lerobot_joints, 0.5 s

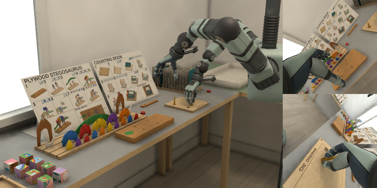R joints 134 53 12 120 7 -9 -95, 419 -229 38, 0 0 -100, 50 87 0, 12, tips 13 27 104, 20 51 105, 5 51 105, -8 34 56. L joints 147 39 55 117 50 -10 -34, 483 131 266, 1 0 -100, -91 41 -1, 81, tips 13 10 103, 18 -89 104, 3 -89 105, -11 -90 102. Torso joints 649. Base. Camera 145 1756 694, 26 -92 -30, -96 -27 0
{"right_j1.pos": 134.4, "right_j2.pos": 53.3, "right_j3.pos": 12.2, "right_j4.pos": 120.2, "right_j5.pos": 7.4, "right_j6.pos": -8.6, "right_j7.pos": -95.0, "right_grip.pos": 14, "right_thumb_x.pos": 12.7, "right_thumb_y.pos": 26.7, "right_thumb_z.pos": 104.1, "right_index_x.pos": 19.9, "right_index_y.pos": 51.2, "right_index_z.pos": 105.4, "right_middle_x.pos": 5.3, "right_middle_y.pos": 50.6, "right_middle_z.pos": 105.1, "right_ring_x.pos": -8.4, "right_ring_y.pos": 33.8, "right_ring_z.pos": 55.8, "left_j1.pos": 146.9, "left_j2.pos": 38.9, "left_j3.pos": 54.9, "left_j4.pos": 117.2, "left_j5.pos": 49.8, "left_j6.pos": -9.5, "left_j7.pos": -33.6, "left_grip.pos": 100, "left_thumb_x.pos": 12.6, "left_thumb_y.pos": 10.3, "left_thumb_z.pos": 103.3, "left_index_x.pos": 17.8, "left_index_y.pos": -89.0, "left_index_z.pos": 104.3, "left_middle_x.pos": 3.4, "left_middle_y.pos": -89.5, "left_middle_z.pos": 105.3, "left_ring_x.pos": -10.6, "left_ring_y.pos": -90.1, "left_ring_z.pos": 102.1, "t1.pos": 649.4, "forward.pos": 0.0, "left.pos": 0.0, "turn_left.pos": 0.0}

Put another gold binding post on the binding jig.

{"right_j1.pos": 133.5, "right_j2.pos": 53.3, "right_j3.pos": 12.2, "right_j4.pos": 120.0, "right_j5.pos": 7.0, "right_j6.pos": -8.3, "right_j7.pos": -95.4, "right_grip.pos": 0, "right_thumb_x.pos": 12.8, "right_thumb_y.pos": 32.2, "right_thumb_z.pos": 104.2, "right_index_x.pos": 19.9, "right_index_y.pos": 42.4, "right_index_z.pos": 105.6, "right_middle_x.pos": 5.3, "right_middle_y.pos": 42.6, "right_middle_z.pos": 105.2, "right_ring_x.pos": -8.4, "right_ring_y.pos": 34.5, "right_ring_z.pos": 55.3, "left_j1.pos": 146.9, "left_j2.pos": 38.9, "left_j3.pos": 54.9, "left_j4.pos": 117.2, "left_j5.pos": 49.8, "left_j6.pos": -9.5, "left_j7.pos": -33.6, "left_grip.pos": 100, "left_thumb_x.pos": 12.6, "left_thumb_y.pos": 10.3, "left_thumb_z.pos": 103.3, "left_index_x.pos": 17.8, "left_index_y.pos": -89.0, "left_index_z.pos": 104.3, "left_middle_x.pos": 3.4, "left_middle_y.pos": -89.5, "left_middle_z.pos": 105.3, "left_ring_x.pos": -10.6, "left_ring_y.pos": -90.1, "left_ring_z.pos": 102.1, "t1.pos": 649.4, "forward.pos": 0.1, "left.pos": 0.0, "turn_left.pos": 0.0}
